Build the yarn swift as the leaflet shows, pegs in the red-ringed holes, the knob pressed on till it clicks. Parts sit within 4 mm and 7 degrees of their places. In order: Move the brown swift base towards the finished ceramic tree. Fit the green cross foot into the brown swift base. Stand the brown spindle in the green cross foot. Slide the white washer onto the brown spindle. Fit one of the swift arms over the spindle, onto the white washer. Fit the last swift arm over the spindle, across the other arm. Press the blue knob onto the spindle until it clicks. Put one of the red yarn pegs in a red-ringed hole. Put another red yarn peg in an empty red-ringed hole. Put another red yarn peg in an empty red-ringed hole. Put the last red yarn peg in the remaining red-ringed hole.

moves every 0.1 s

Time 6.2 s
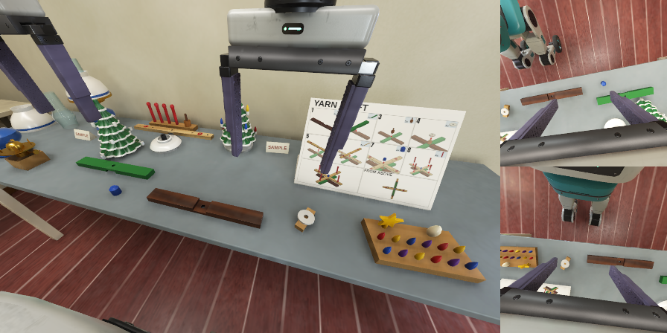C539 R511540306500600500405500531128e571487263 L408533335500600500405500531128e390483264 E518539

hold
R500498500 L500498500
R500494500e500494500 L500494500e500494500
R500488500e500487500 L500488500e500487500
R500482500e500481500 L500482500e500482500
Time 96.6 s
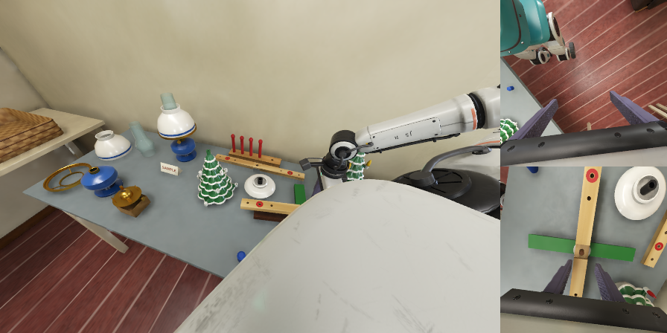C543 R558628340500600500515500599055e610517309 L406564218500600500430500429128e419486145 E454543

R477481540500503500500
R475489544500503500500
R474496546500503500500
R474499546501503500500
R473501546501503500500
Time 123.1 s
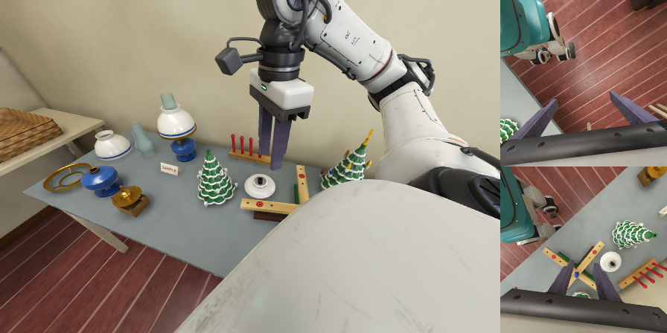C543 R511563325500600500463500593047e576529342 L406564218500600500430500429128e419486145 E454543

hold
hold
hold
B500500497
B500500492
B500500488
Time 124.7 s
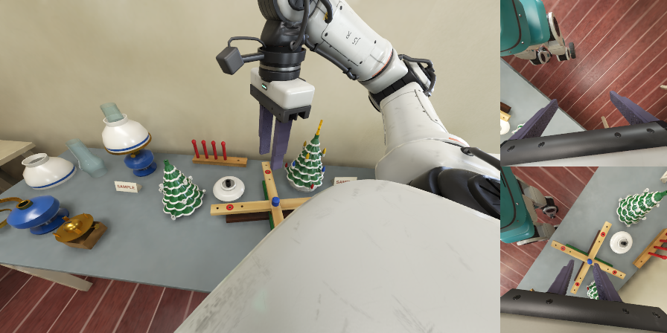C543 R511563325500600500463500593047e576530342 L406564218500600500430500429128e419485145 E454543

B499500448
B499500445
L500500500 B499500442
R501500500 B499500439
B499500436
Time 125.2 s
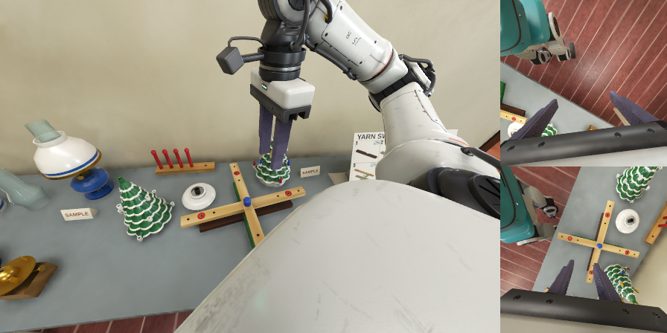C543 R511563325500600500463500593047e579530340 L406564218500600500430500429128e418485148 E454543

B499500434
B499500431
B498500429
B498500426
B499500424
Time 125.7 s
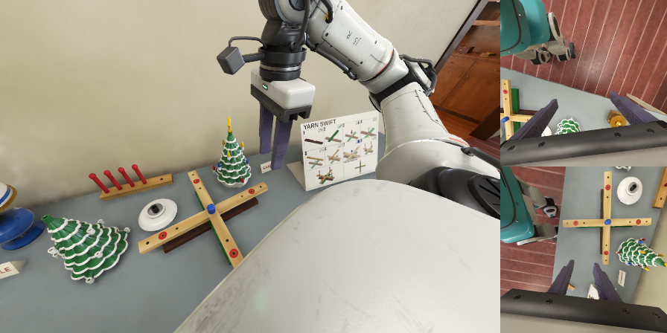C543 R511563325500600500463500593047e576530342 L406564218500600500430500429128e419485146 E454543

B499501422
B498501421
L500500500 B498500419
B499500418
B499500417
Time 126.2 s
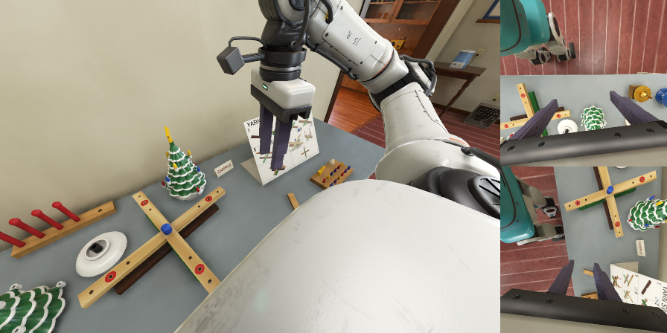C543 R511563326500600500463500593047e580530340 L406564219500600500430500429128e417485149 E454543

B499500416
B498500414
B498500413
B498500413
B499500413
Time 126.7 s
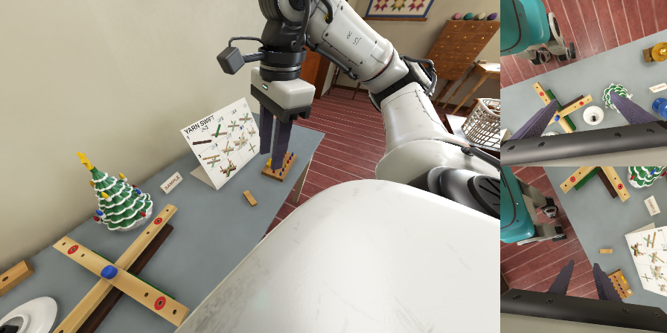C543 R511563325500600500463500593047e576530342 L406564219500600500430500429128e419485146 E454543

B499500413
B498500413
B498500413
B498500414
B499500414
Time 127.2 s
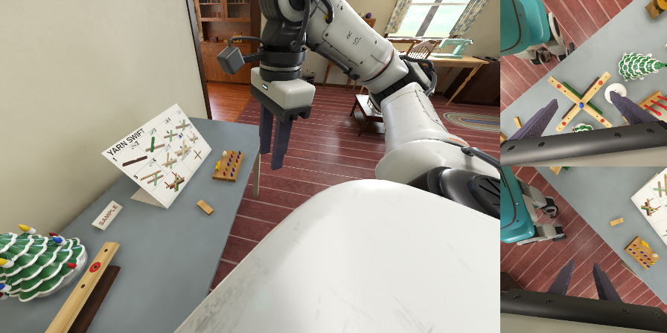C543 R511563325500600500463500593047e576530342 L406564219500600500430500429128e419485146 E454543

B499500415
B498500415
B498500417
B498501418
B499501420
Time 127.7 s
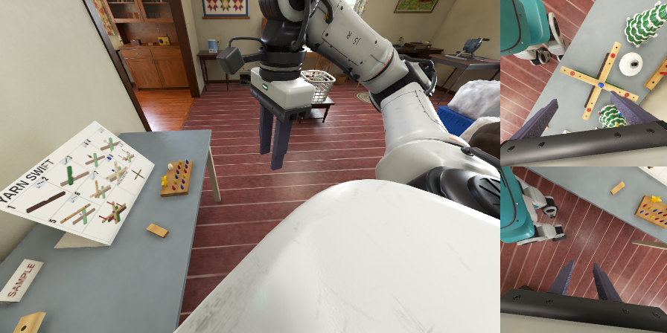C543 R511563325500600500463500593047e576530342 L406564219500600500430500429128e419485146 E454543

B499500421
B499500423
B498500425
B498500427
B499500429
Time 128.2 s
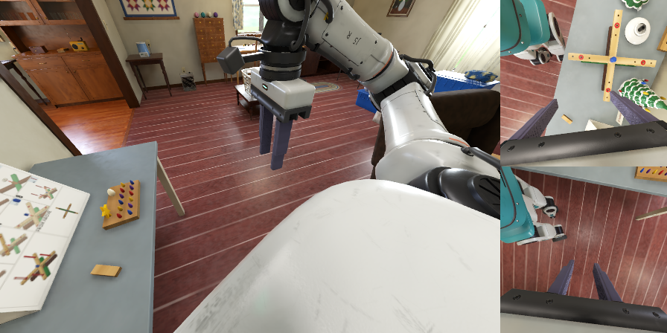C543 R511563325500600500463500593047e580530340 L406564219500600500430500429128e417485148 E454543

B499500431
B499500434
B499500437
B499500440
B499500442
